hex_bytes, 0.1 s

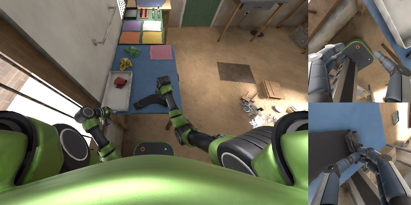R 109 764 402, 47 86 -19, 80 -50 -34, 0, tips 0 -8 144, 12 4 147, -12 0 145. L -311 733 234, 0 100 0, 71 0 71, 65, tips 0 42 146, 12 -41 147, -12 -41 147. Base. Head 0 63. Camera 1575, 0 89 45, 100 0 0

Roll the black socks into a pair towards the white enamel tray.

8057C9808789808803FFF8008008008008008008008008008008008008008008007A8800800800800800800800800800800800800800800
